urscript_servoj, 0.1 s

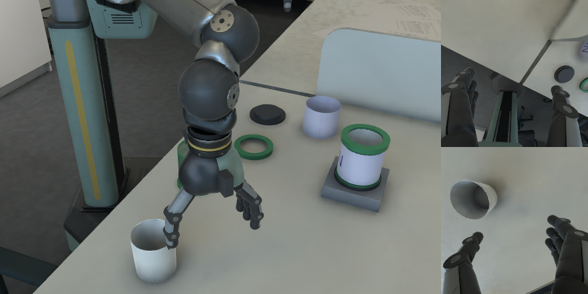R joints -17 118 -27 53 -66 48 34, 292 -820 116, 0 0 -100, 89 45 0, 112, tips 0 -66 145, 23 64 147, 0 64 147, -23 64 147. L joints 136 1 -111 88 -71 47 -94, 483 -47 235, 0 0 -100, 0 -100 0, 126, tips 0 76 145, 23 -74 147, 0 -74 147, -23 -74 147. Torso joints 555. Camera 306 -1345 622, 0 82 -57, 100 0 0
servoj([-0.3046, 2.0523, -0.4798, 0.9266, -1.1581, 0.8451, 0.6008]) # right
rq_move(28) # right
set_thumb([0.000, -0.066, 0.145]) # right
set_index([0.023, 0.064, 0.147]) # right
set_middle([0.000, 0.064, 0.147]) # right
set_ring([-0.023, 0.064, 0.147]) # right
servoj([2.3730, 0.0145, -1.9441, 1.5391, -1.2426, 0.8125, -1.6340]) # left
rq_move(0) # left
set_thumb([0.000, 0.076, 0.145]) # left
set_index([0.023, -0.074, 0.147]) # left
set_middle([0.000, -0.074, 0.147]) # left
set_ring([-0.023, -0.074, 0.147]) # left
set_torso([0.555])

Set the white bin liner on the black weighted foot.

servoj([-0.2660, 2.0482, -0.4995, 0.9423, -1.1682, 0.8279, 0.5929]) # right
servoj([2.3731, 0.0149, -1.9435, 1.5401, -1.2426, 0.8120, -1.6332]) # left
